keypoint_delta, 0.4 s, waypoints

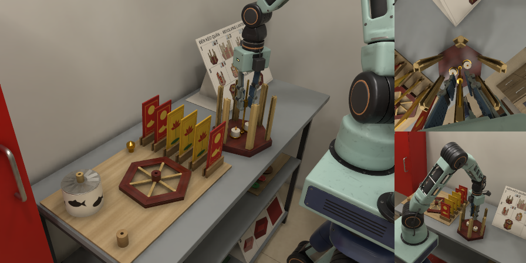R 177 535 996, 0 100 0, 90 0 43, 28. Base. Camera 1501, 2 55 84, 100 -4 0

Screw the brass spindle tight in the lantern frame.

R501500501518499504477500494 B499499500
